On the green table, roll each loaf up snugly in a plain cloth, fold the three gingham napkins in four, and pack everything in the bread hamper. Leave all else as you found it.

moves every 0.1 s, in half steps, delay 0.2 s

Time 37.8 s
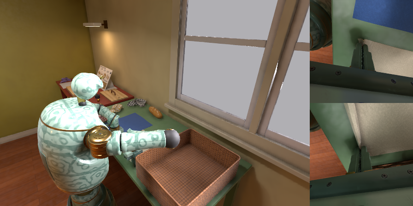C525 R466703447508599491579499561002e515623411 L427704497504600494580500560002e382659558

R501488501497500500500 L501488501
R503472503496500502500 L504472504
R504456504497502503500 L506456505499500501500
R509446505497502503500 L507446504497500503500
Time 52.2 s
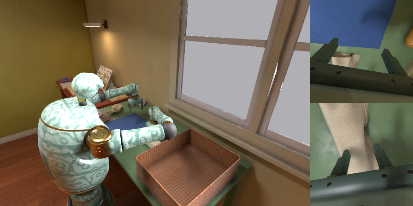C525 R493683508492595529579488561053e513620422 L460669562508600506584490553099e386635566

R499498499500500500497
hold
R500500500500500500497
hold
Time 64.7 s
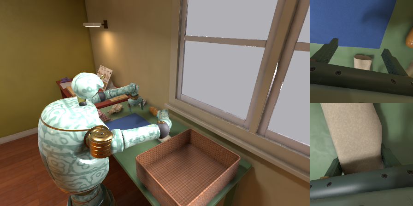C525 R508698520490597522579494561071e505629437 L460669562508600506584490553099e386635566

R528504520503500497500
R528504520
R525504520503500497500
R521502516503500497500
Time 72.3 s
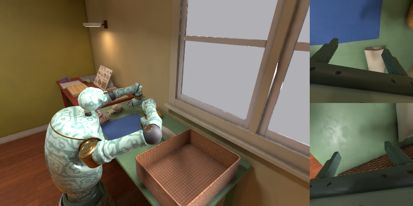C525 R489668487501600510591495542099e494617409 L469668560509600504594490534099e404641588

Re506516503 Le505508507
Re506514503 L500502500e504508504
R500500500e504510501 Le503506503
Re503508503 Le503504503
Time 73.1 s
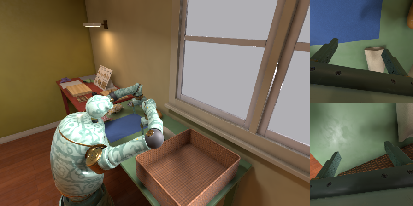C525 R489668487501600510591495542099e496623410 L469669560509600504594490533099e406644590

hold
L506502520499498499500
L514500540500496497500e492498503
L522502558501496499500e493492502
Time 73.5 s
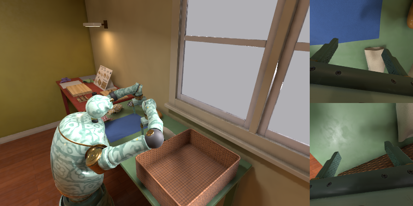C525 R489668487501600510591495542099e496623410 L469668560509600504594490534099e406644590

L528504570501494499500e500498500
L533508574500494497500
L534510575501494496500
L533510574503492497500
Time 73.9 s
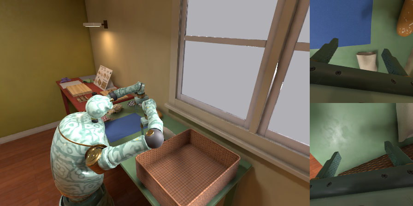C525 R489668487501600510591495542099e496623410 L474669572510599504592490537099e405644590

L534512572503492497500
L537514572501494496500
L538518571501494496500
L538522568503492497500
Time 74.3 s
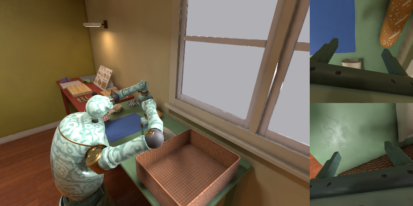C525 R489668487501600510591495542099e496623410 L482671588511599505590488542099e409647589

L537526566503492497500
L537532564503492497500
L535536557503494497500
L527532544503494497500
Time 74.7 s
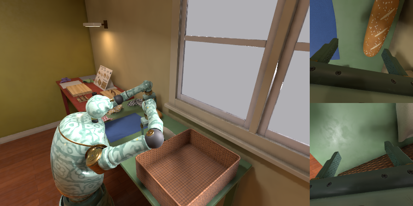C525 R489668487501600510591495542099e496623410 L490676603513599505588486546099e418650584

L518522530
L511510515
L504502504
hold
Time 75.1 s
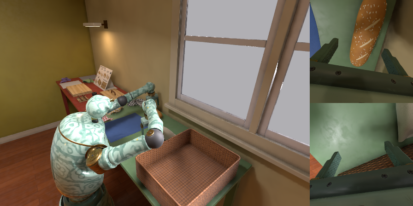C525 R489668487501600510591495542099e496623410 L496683613513599506585485550099e427650577

hold
L503512500
L504526501
L509538502501500501500
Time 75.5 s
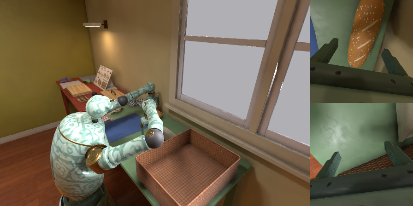C525 R489668487501600510591495542099e496623410 L497684613514599507585484550099e428649576

L509546502
L510550501
L510546504
L509538502
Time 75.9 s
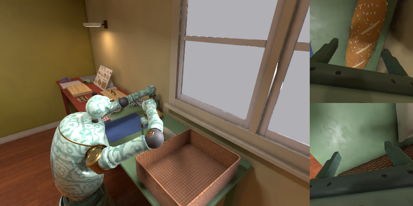C525 R489668487501600510591495542099e496623410 L498692614513599508586485550099e429653575

L506524500
L500512500
hold
L500498500
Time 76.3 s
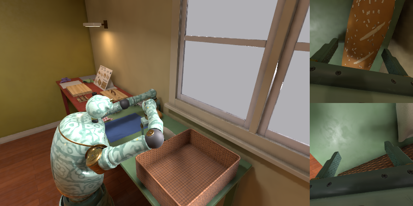C525 R489668487501600510591495542099e496623410 L501700614513599508586485550099e431655573

hold
hold
hold
hold
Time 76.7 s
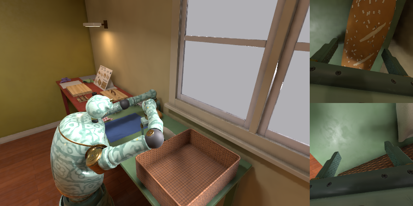C525 R489668487501600510591495542099e496623410 L501701614513599508586485550099e432656573

L499498499501500499497
L499498499501500499496
hold
L499498499500500500497
hold
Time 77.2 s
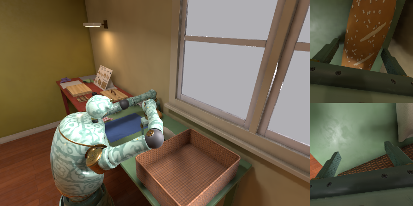C525 R489668487501600510591495542099e496623410 L500701614514599508585484549095e430657574

L497498500500500500497
hold
L500498500500500500497
hold
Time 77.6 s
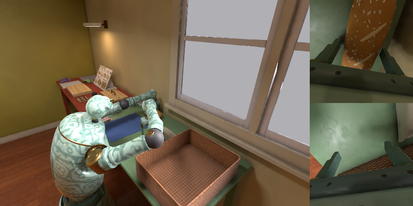C525 R489668487501600510591495542099e496623410 L500701614514599508585484549089e430657574

L499498499500500500497
hold
L499500499500500500497
hold
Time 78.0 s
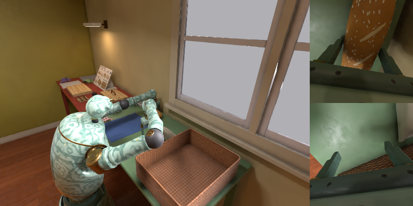C525 R489668487501600510591495542099e496623410 L500701614514599508585484549083e431656574

L500498500500500500497
hold
L499498499500500500497
L499498499
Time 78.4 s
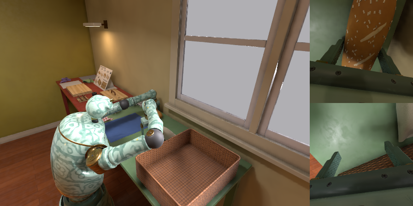C525 R489668487501600510591495542099e496623410 L500701614514599508585484549077e431656574

L499498499500500500497
hold
L499498499500500500497
hold
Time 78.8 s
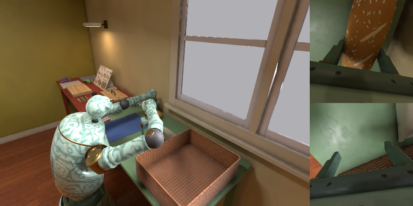C525 R489668487501600510591495542099e496623410 L500701614514599508585484549071e431656574

hold
L500498500500500500497
hold
hold
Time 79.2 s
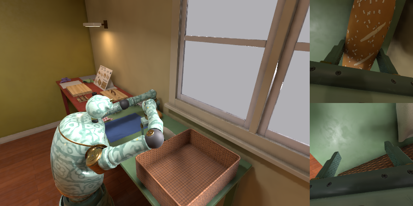C525 R489668487501600510591495542099e496623410 L500701614513599508585484549068e431656574

L497498500500500500497
hold
hold
L499498499500500500497
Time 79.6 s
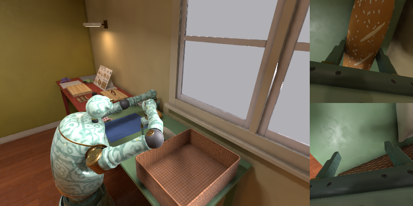C525 R489668487501600510591495542099e496623410 L501701614513599508586484549065e431656573

hold
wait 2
L499498499500498500497
L499498499500498500496
hold
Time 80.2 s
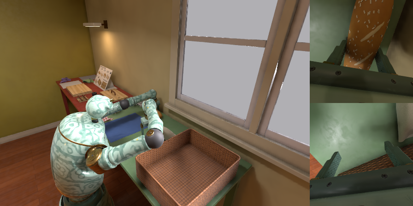C525 R489668487501600510591495542099e496623410 L500701614513599508586484549062e431656573

hold
L496480496
L490464491
L478456483
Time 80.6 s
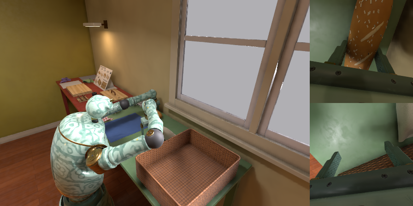C525 R489668487501600510591495542099e496623410 L500701614513599508585485550059e431656573

L465458473500498497500
L453470468
L445480463500496500500e431514548
L443486459499494501500e432504541
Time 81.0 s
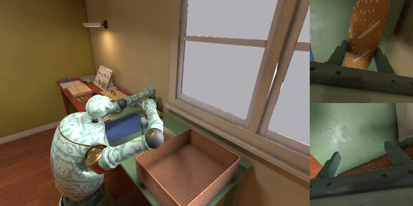C525 R489668487501600510591495542099e496623410 L496693611514599509585484551059e423658581

L442490457
L443492459499496501500
L443492459
L443492459497496500500
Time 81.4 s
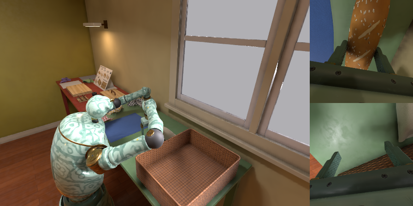C525 R489668487501600510591495542099e496623410 L484690603514599509583483553059e408660590

L443494459497496500497
L443496459499496501496
L443496459500496500508
L444496457500496500508
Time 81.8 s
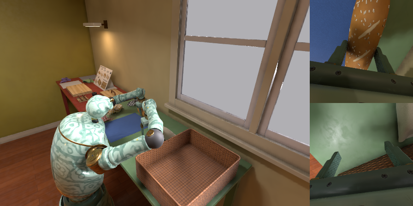C525 R489668487501600510591495542099e496623410 L472689594514599509581483556059e396660595

L444498457499496501500
L446500458497498500508
L446504458497498500500
L446510458
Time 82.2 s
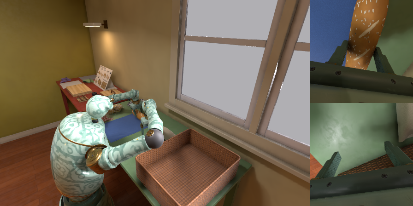C525 R489668487501600510591495542099e496623410 L460689585513599510580483558057e386658597

L447514457
L447520457
L450522460500498500500
L460516469
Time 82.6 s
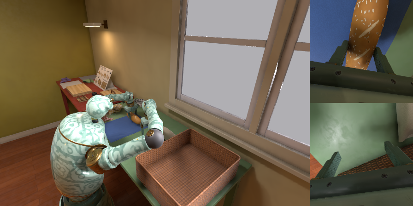C525 R489668487501600510591495542099e496623410 L448692576513599510579484559057e377658598

L474510478
L488504489
L496500496
hold
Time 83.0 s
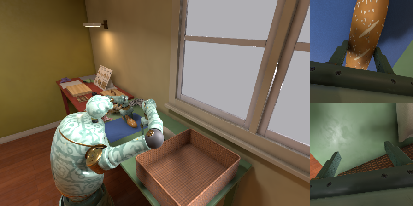C525 R489668487501600510591495542099e496623410 L440696570513599510579484560057e370658598

hold
L500498500
L500502500
L497506500
L499496499
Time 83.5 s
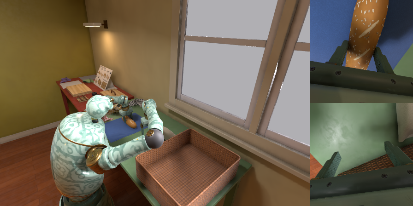C525 R489668487501600510591495542099e496623410 L439696569513599510579484560057e370658598

L499496499
hold
hold
hold
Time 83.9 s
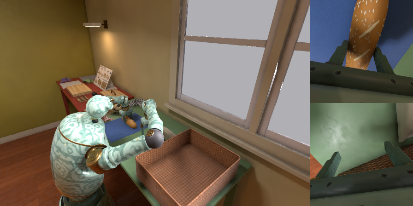C525 R489668487501600510591495542099e496623410 L440696569513599510579484560057e370658598

hold
L500498500500500500490
L499498499500500500510
L499498499500500500508
L499498499500500500530
hold
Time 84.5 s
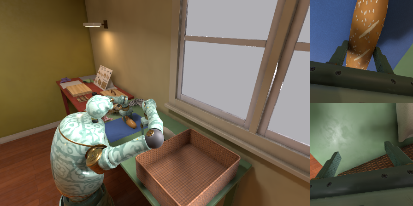C525 R489668487501600510591495542099e496623410 L439697569513599510579484560067e370658598

L500498500
hold
hold
hold
